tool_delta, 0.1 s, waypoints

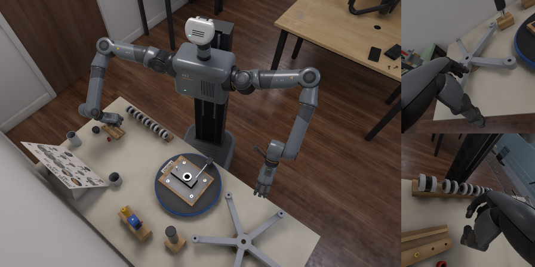R -525 1385 947, 1 100 1, 99 -1 16, 7, tips 17 30 107, 25 62 109, 6 44 75, -13 40 66. L 289 1315 536, 0 100 0, 33 -1 94, 96, tips 17 13 122, 29 -106 123, 6 -107 125, -18 -107 121. Base. Camera 1516, -1 84 54, 100 1 0

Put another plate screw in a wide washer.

R519454508500500500501t500500500i501499500m500500499r500500500 L500500500501500500500 B500500501
